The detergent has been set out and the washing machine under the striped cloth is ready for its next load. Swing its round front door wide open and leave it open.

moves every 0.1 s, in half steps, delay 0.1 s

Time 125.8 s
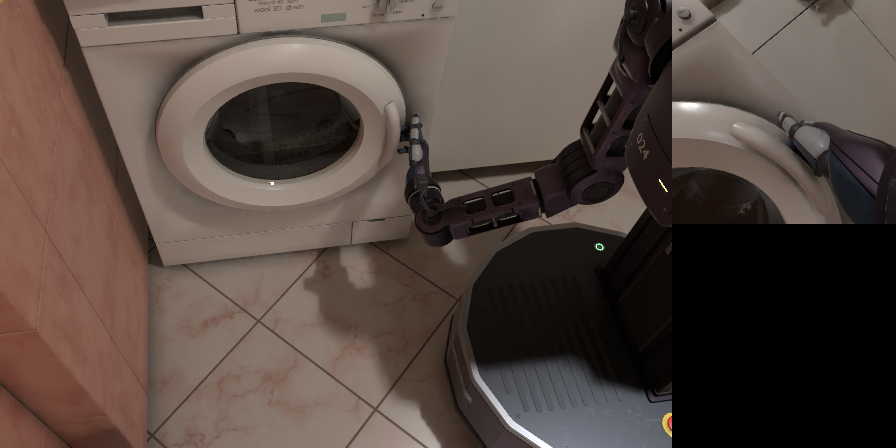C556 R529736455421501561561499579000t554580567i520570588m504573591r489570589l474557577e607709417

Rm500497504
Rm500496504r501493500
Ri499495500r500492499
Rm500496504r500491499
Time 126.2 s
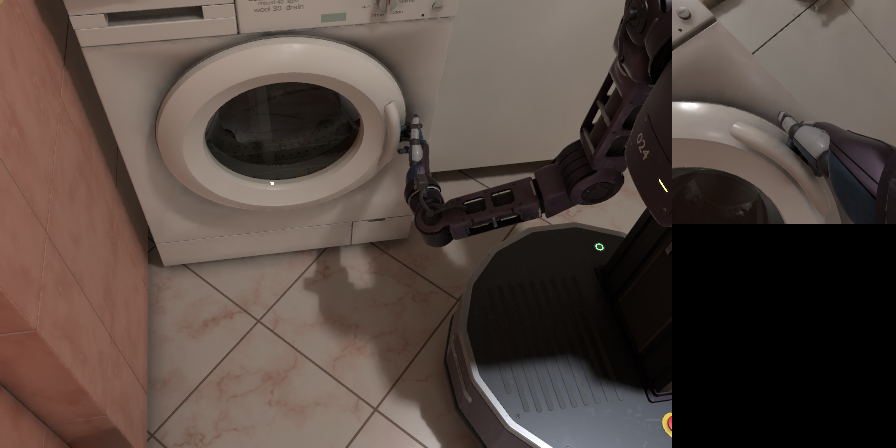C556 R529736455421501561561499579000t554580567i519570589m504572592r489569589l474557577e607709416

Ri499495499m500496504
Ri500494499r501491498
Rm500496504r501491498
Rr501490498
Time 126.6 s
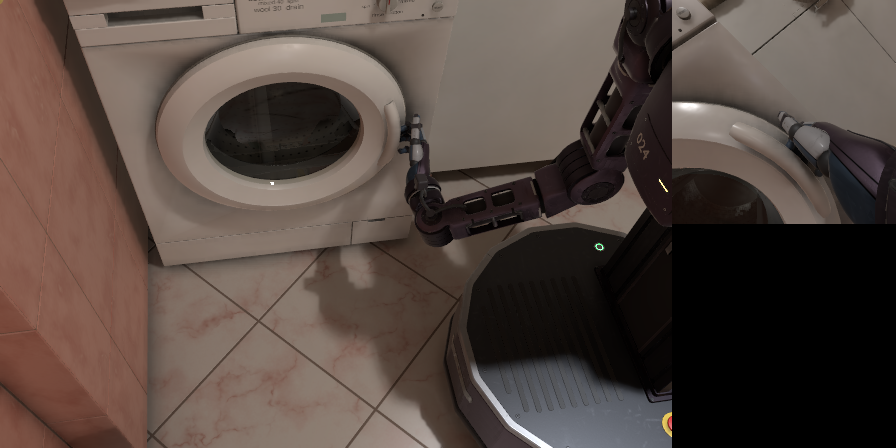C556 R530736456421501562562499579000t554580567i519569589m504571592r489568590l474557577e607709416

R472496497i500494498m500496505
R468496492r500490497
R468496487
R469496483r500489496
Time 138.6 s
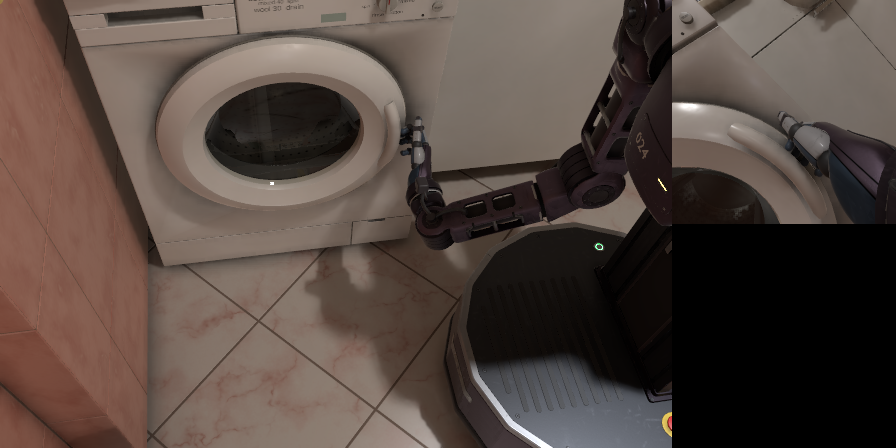C556 R531737455422501563563497578000t554580567i520567588m505570593r489566589l474557577e607709414

hold
hold
Rr500488496
Rm499499500
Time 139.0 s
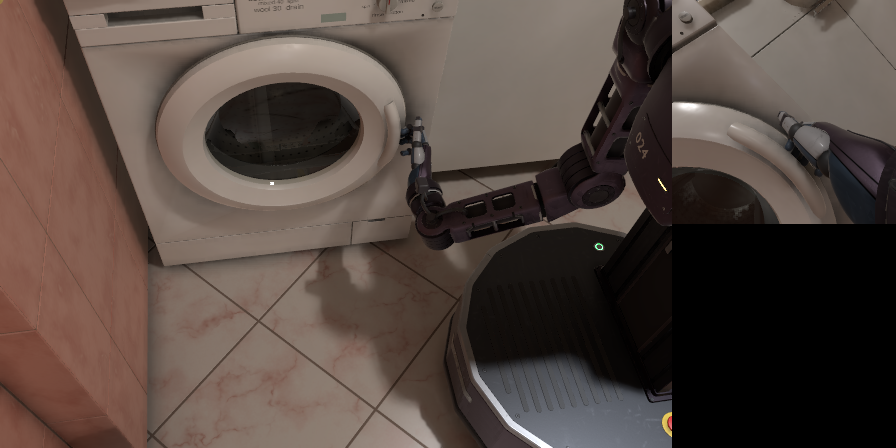C556 R531737455422501563563497578000t554580567i520567588m505570593r490566589l474557577e607709414

hold
hold
hold
hold
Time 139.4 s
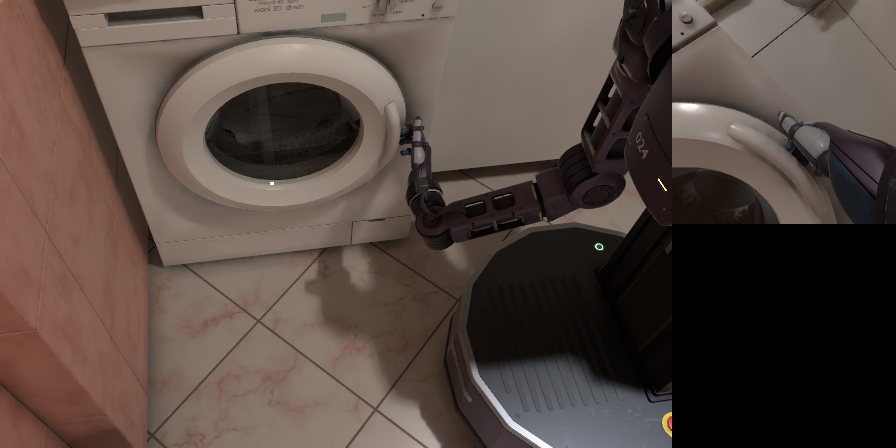C556 R531737455422501563563497578000t554580567i519567588m504570593r489566589l474557577e607709414

hold
Rr501487496
hold
hold
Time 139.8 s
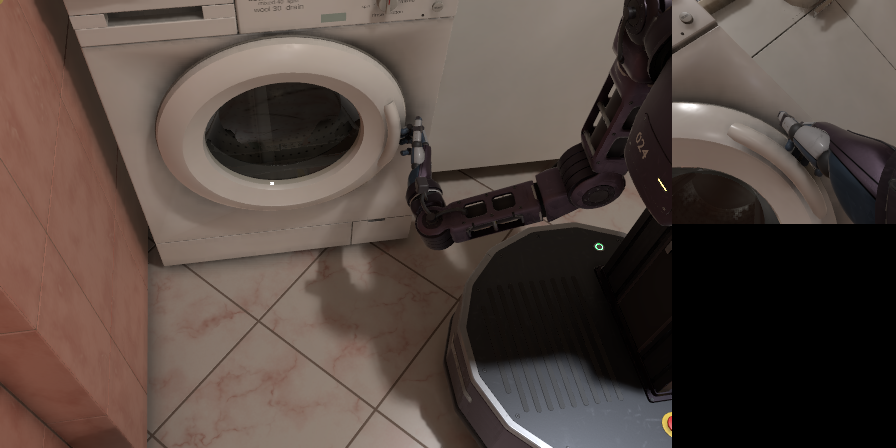C556 R531737455422501563563497578000t554580567i519567588m504570593r489566589l474557577e607709414

hold
Rm501500501
Ri500499499
hold
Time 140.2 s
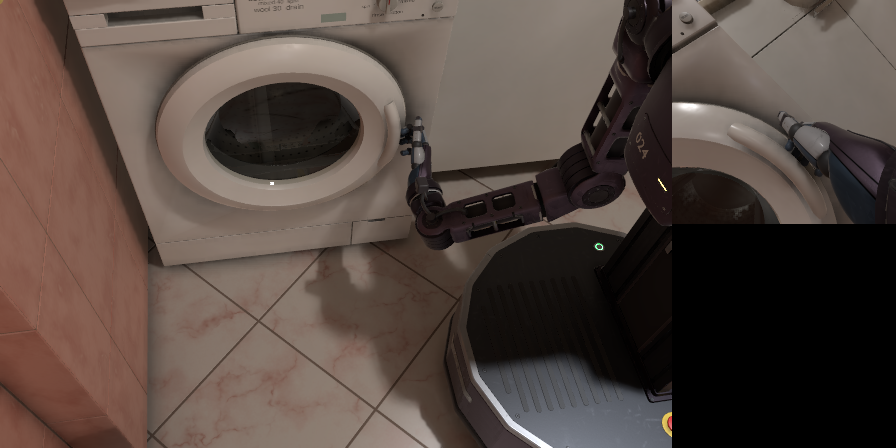C556 R531737455422501563563497578000t554580567i519567588m504571593r489566589l474557577e607709414

hold
Ri500499500m500499500
hold
hold
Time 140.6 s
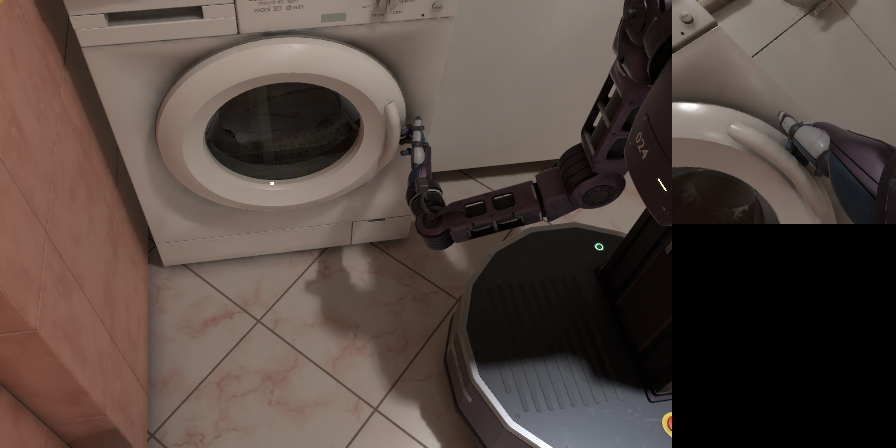C556 R531737455422501563563497578000t554580567i519567587m505571594r489566589l474557577e607709414

Rm499499499
hold
Ri500499501
hold
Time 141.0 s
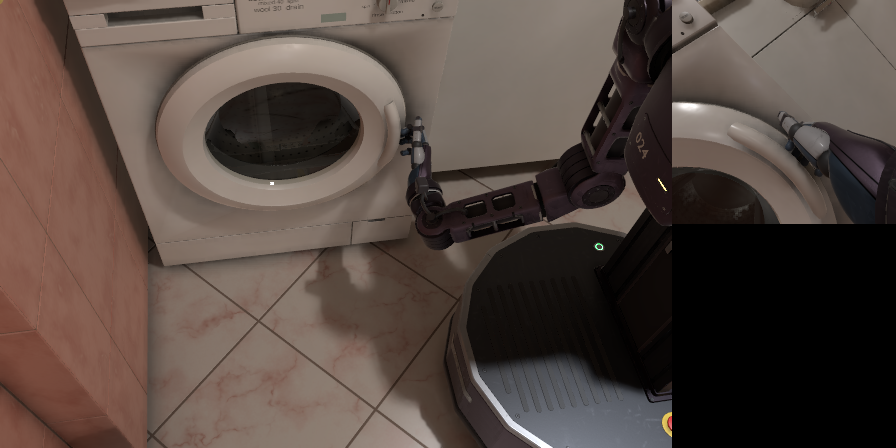C556 R531737455422501563563497578000t554580567i519567588m504570593r489566589l474557577e607709414

hold
hold
Ri500499500
Rm501500500
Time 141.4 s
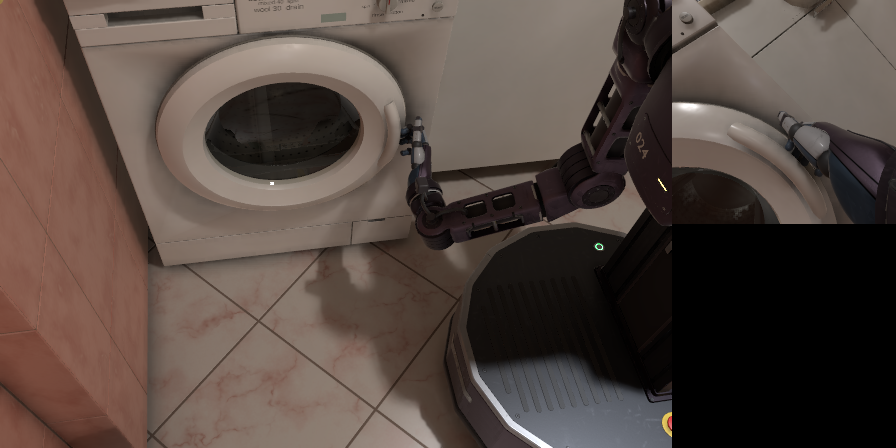C556 R531737455422501563563497578000t554580567i519567588m504570593r489566589l474557577e607709414

hold
Rr501486495
hold
hold
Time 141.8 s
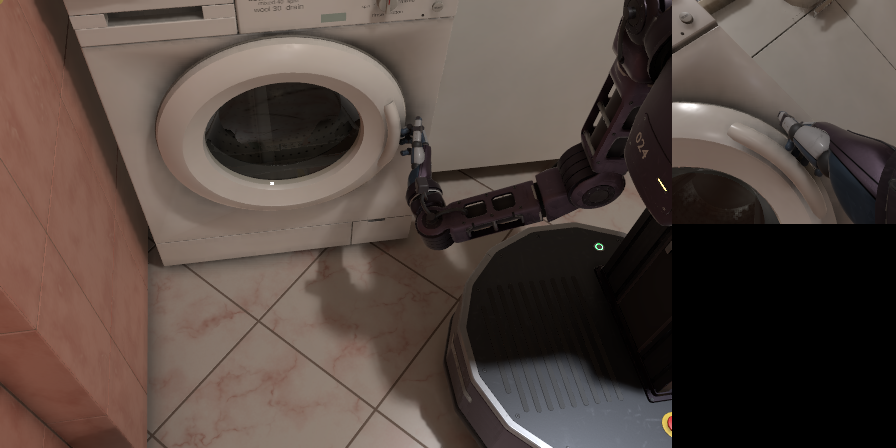C556 R531737455422501563563497578000t554580567i519567588m504571593r489566589l474557577e607709414

hold
hold
Rm499499500
Rr500486495
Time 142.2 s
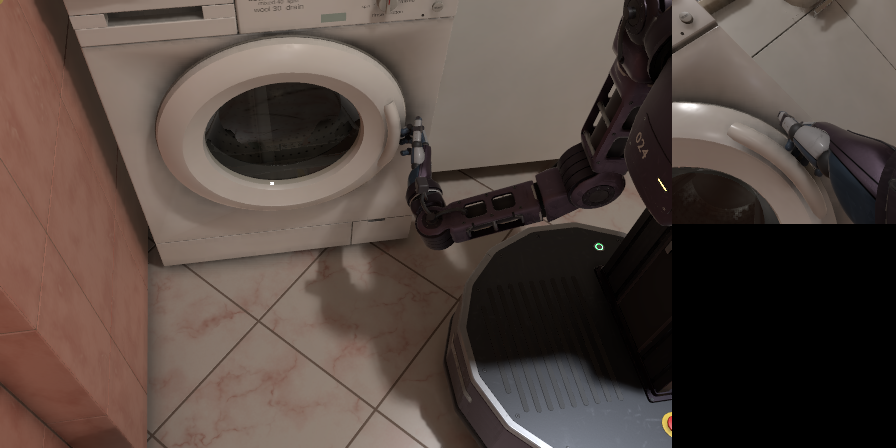C556 R531737455422501563563497578000t554580567i519567588m504571593r489566589l474557577e607709414

hold
hold
hold
hold
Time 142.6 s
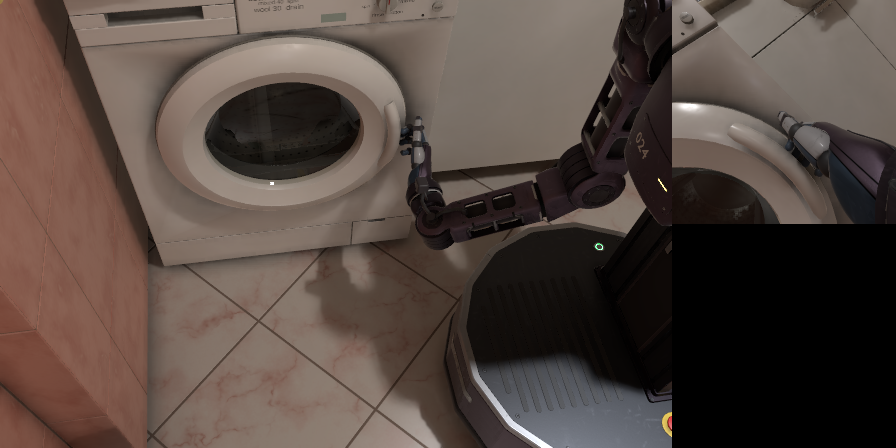C556 R531737455422501563563497578000t554580567i519567588m504570593r488566588l474557577e607709414

Rr502487496
Rm501500501r502487497
hold
hold
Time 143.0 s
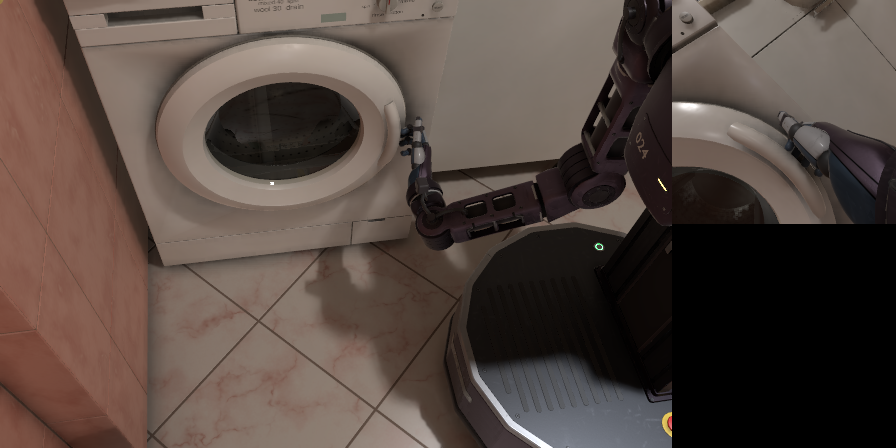C556 R531737454422502563563497578000t554580567i519568588m504571594r489562586l474557577e607709414

Rr501494499
Rm500496499r500499501
Rr500505503
Ri500496500m500495499r499509504
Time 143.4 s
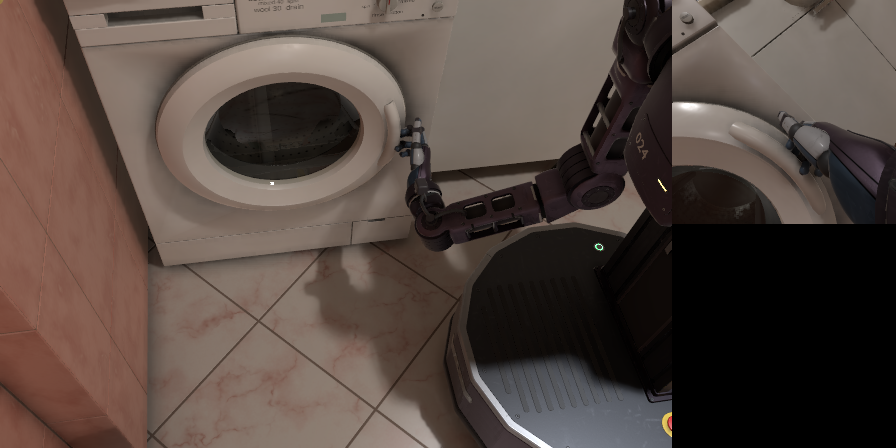C556 R530737454422501563563498578000t554580567i519570588m504573594r490552585l474557577e607709414

Ri500495500r499511504
R490498498m500494499r499512504
Ri500494499m500493498r499512505
Ri499494499m500493498r499511504
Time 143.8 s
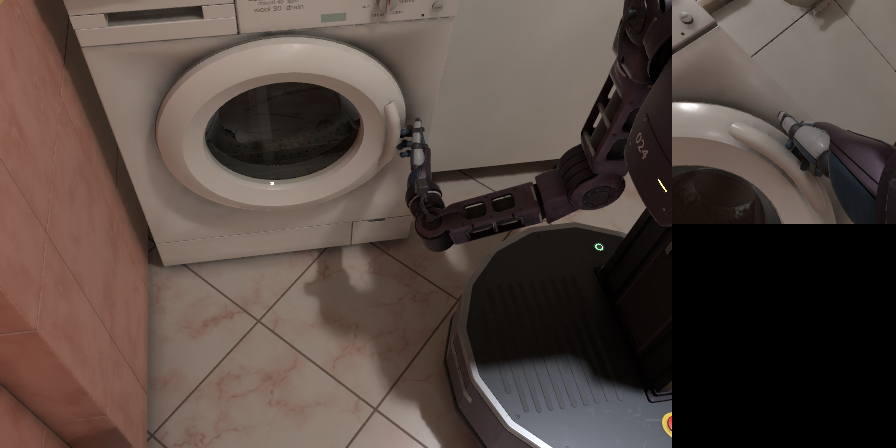C556 R530737454422501563563498578000t554580567i520570588m504574594r489560586l474557577e607709414

Ri499493499m500492498r499512504
Rr499512504
Ri500493499m500492498r499511504
Rm500492498r500500501
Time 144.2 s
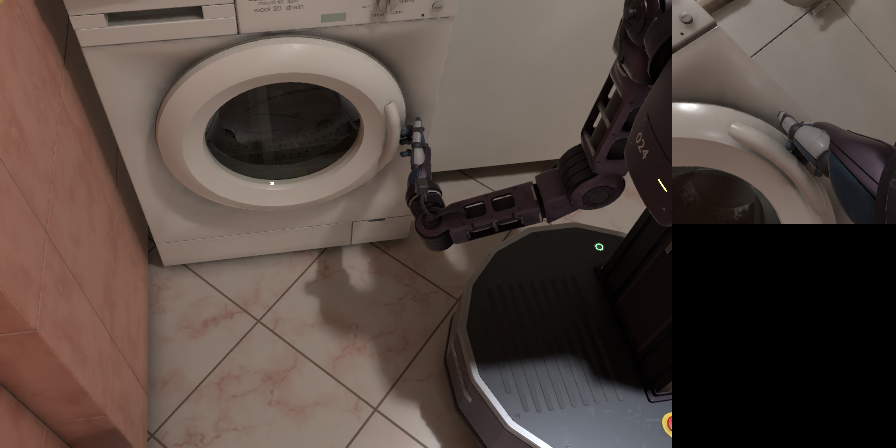C556 R530737454422501563563498578000t554580567i519568588m504572593r488572590l474557577e607709414

R489498496i500494500r501494499
Rr501493499
hold
Rr500498499
